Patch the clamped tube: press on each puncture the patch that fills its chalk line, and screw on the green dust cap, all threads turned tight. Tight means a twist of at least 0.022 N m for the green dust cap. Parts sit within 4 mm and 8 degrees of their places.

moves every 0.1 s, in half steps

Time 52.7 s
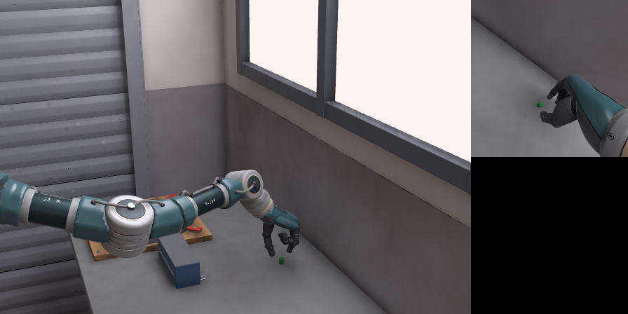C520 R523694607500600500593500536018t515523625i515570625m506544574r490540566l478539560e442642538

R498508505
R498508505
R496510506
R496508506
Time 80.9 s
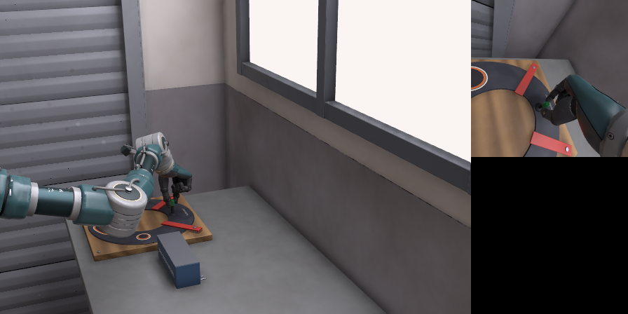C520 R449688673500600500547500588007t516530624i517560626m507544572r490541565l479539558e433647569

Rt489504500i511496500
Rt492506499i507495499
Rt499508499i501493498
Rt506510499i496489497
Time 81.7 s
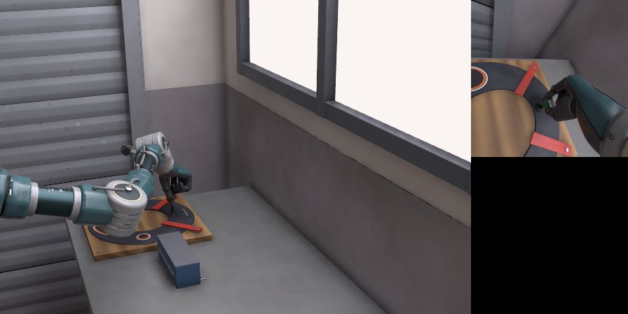C520 R449688673500600500547500588000t509537624i523554626m507544572r490541565l479539558e433647569

Rt510509497i497490495
Ri496489495
Rt509511496
Rt509512496i497488495
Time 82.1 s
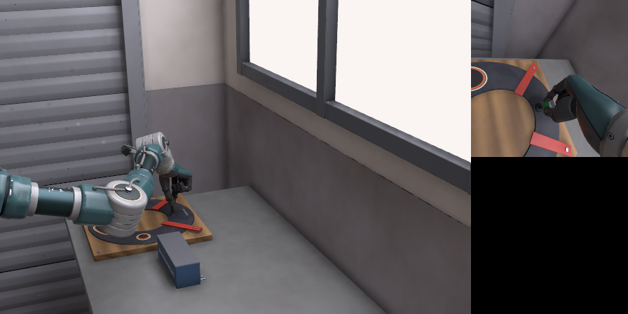C520 R449688673500600500547500588000t512536624i519556626m507544572r490541565l479539558e433647569

hold
hold
Rt502499500i499500500
Rt501496500i499503500
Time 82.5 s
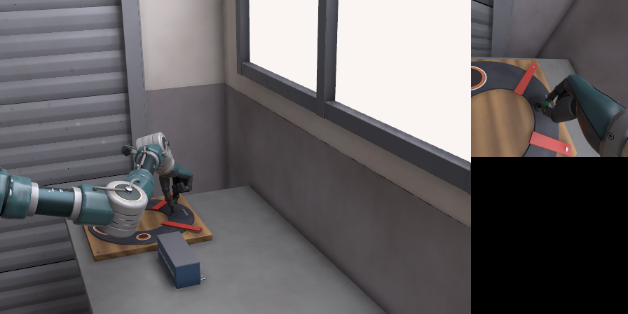C520 R449688673500600500547500588001t516534625i516557626m507544572r490541565l479539558e433647569

Rt501495500i499504500
Rt498497499i502503499
Rt493499499i507500499
Rt489503500i510497500
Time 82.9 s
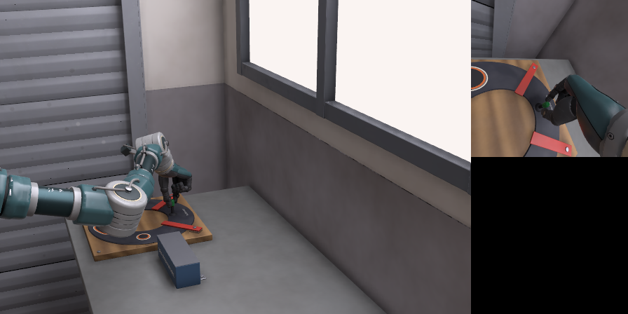C520 R449688673500600500547500588007t514530624i519560625m507544572r490541565l479539558e433647569

Rt490505500i509495500
Rt496507500i504494500
Rt504509499i498491498
Rt509512498i495488496
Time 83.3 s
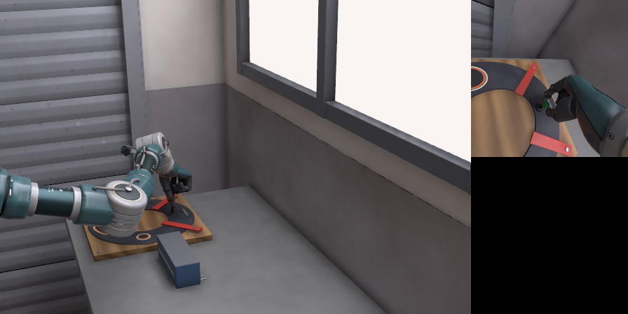C520 R449688673500600500547500588000t505536624i527555625m507544572r490541565l479539558e433647569

Rt511507499i495490497
hold
Rt509507498i496491496
Rt509509497i496490495
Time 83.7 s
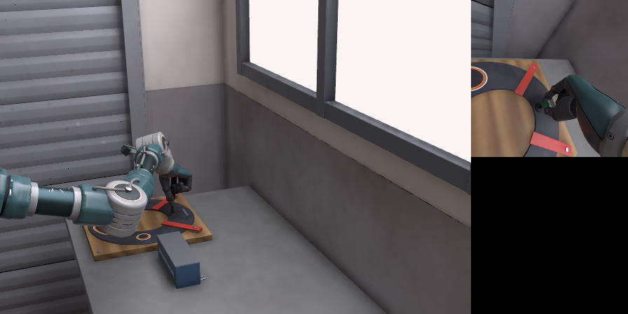C520 R449688673500600500547500588000t510537625i524554626m507544572r490541565l479539558e433647569

Ri496489495
Rt508511496i496489495
Rt508512496
Ri498488495
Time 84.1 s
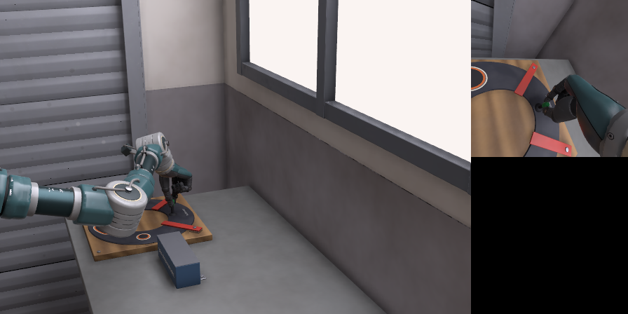C520 R449688673500600500547500588000t514535625i519556626m507544572r490541565l479539558e433647569

Rt506513495
Rt502500500i498500500
Rt501497500i499502500
Rt501495500i500504500
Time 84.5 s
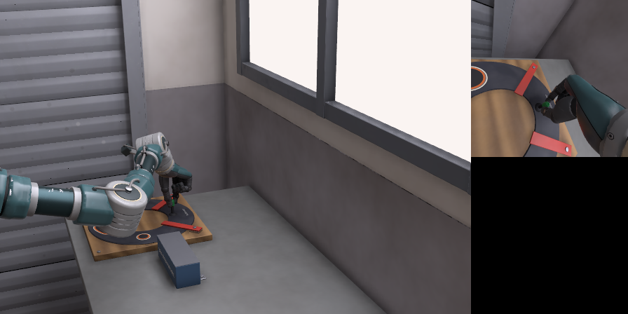C520 R449688673500600500547500588003t517533625i516558626m507544572r490541565l479539558e433647569

Rt500497499
R498500501t495498499i505501499
Rt490502500i509498500
Rt488505500i510496500
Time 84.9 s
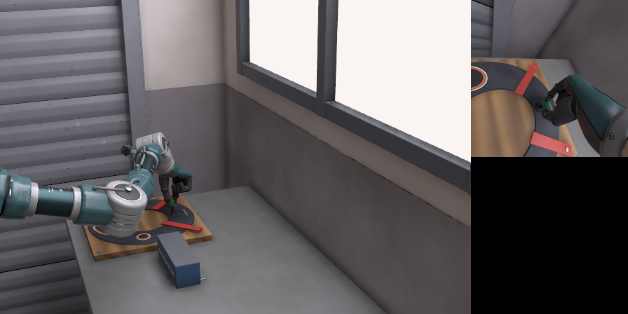C520 R449688673500600500547500588007t512530624i521560625m507544572r490541565l479539558e433647569

Rt493506500i506495500
Rt500508499i500492498
Rt507511499i495489497
Rt510512498i495487496
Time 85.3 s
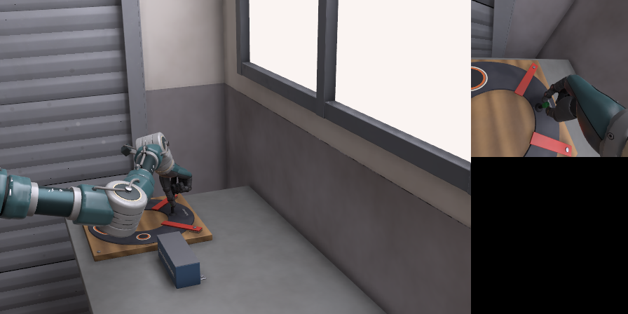C520 R449688673500600500547500588000t506537624i526554625m507544572r490541565l479539558e433647569

Rt510507499i496491497
hold
Rt510507498i496491496
Rt510508497i496490495
